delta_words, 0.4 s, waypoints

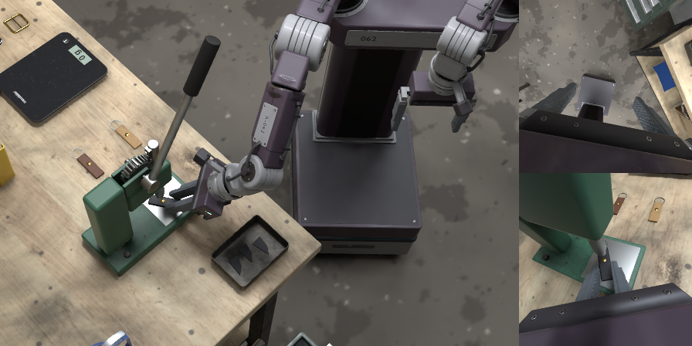R -108 1481 745, -66 74 13, 19 0 98, 23. L 392 1291 834, 0 100 0, -100 0 0, 110. Camera 1528, 4 87 48, 100 -5 0

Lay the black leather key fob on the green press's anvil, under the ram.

R right 0 tipaway 0 open 32 L right 0 tipaway 0
